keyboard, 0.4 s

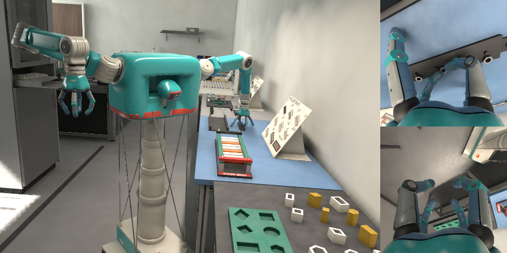R -370 257 1011, 0 100 0, 98 0 18, 49, tips 0 -31 123, 31 0 123, 0 31 123, -31 0 123. L 395 549 2031, 0 100 0, -37 0 93, 9, tips 0 11 111, 86 0 117, 0 -11 111, -86 0 116. Base. Camera 559, 2 27 96, 100 -6 0

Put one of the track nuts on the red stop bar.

L> r15 s1 x9 index -5 0 3 ring 5 0 3
